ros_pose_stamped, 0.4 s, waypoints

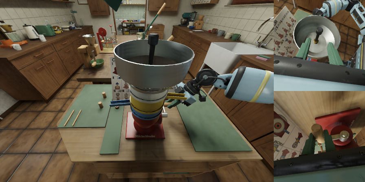R 532 -178 900, 0 56 -83, -100 0 -1, 23. L 451 43 1299, 13 -77 -63, -98 -17 1, 44. Base. Head 0 42. Camera 208 0 1287, 74 0 -67, 0 -100 0
right_pose: {position: {x: 0.5325, y: -0.1782, z: 0.8995}, orientation: {x: -0.678, y: 0.674, z: 0.206, w: 0.211}}
right_gripper: {position: 0.0230}
left_pose: {position: {x: 0.4511, y: 0.0434, z: 1.2989}, orientation: {x: 0.692, y: -0.578, z: 0.327, w: 0.282}}
left_gripper: {position: 0.0436}
base: {forward: 0.0000, left: 0.0000, turn_left: 0.000}
head: {pan: -0.001, tilt: 0.732}

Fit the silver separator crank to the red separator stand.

right_pose: {position: {x: 0.5281, y: -0.1769, z: 0.8789}, orientation: {x: -0.678, y: 0.674, z: 0.206, w: 0.211}}
right_gripper: {position: 0.0210}
left_pose: {position: {x: 0.4510, y: 0.0437, z: 1.2989}, orientation: {x: 0.692, y: -0.578, z: 0.327, w: 0.282}}
base: {forward: -0.0001, left: 0.0000, turn_left: 0.000}
